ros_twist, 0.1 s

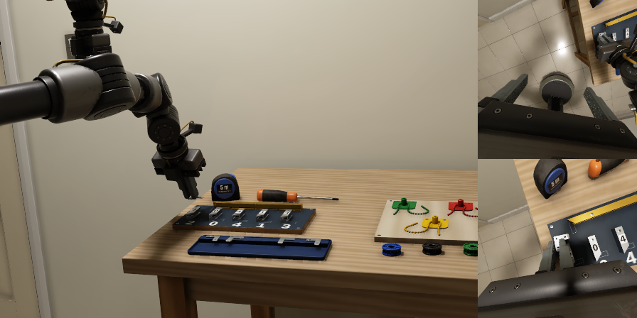R 749 -32 61, 40 21 -89, 44 -90 -1, 9. L 618 134 323, 0 0 -100, 0 -100 0, 110. Camera -91 -1304 476, 60 77 -22, 78 -63 -7

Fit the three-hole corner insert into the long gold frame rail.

right_twist: {linear: {x: 0.025, y: 0.005, z: -0.081}, angular: {x: -0.01, y: -0.05, z: 0.21}}
right_gripper: {position: 0.000}
left_twist: {linear: {x: 0.000, y: 0.000, z: 0.000}, angular: {x: 0.00, y: 0.00, z: 0.00}}
left_gripper: {position: 0.110}
